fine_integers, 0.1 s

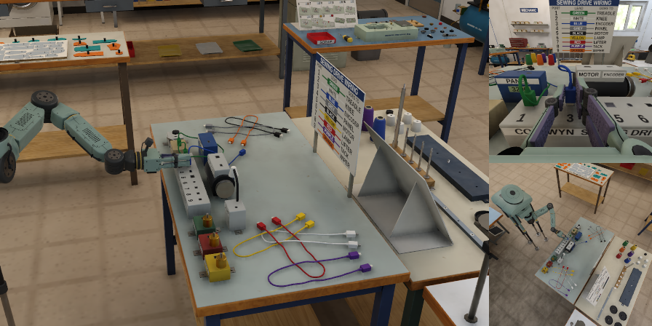R 836 128 89, 99 9 -7, 9 -100 0, 18. Base. Camera 747 -1659 1060, 15 86 -49, 99 -16 1
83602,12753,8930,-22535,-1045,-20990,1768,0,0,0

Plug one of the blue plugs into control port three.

83684,12776,7842,-22649,-1024,-20868,825,21,8,0
